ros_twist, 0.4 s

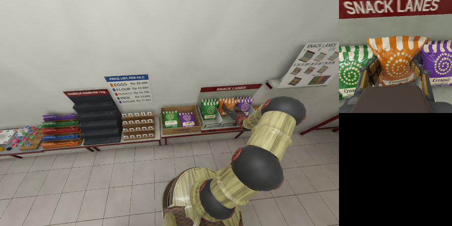R 653 -413 1017, 92 -9 -38, -9 -100 1, 83. Base. Head -6 53. Camera 52 178 1791, 60 -6 -80, -10 -100 0

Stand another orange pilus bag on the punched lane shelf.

twist: {linear: {x: 0.024, y: 0.000, z: -0.090}, angular: {x: -0.02, y: 0.13, z: -0.03}}
gripper: {position: 0.082}
cmd_vel: {linear: {x: 0.000, y: 0.000}, angular: {z: 0.000}}
head: {pan: 0.00, tilt: 0.00}
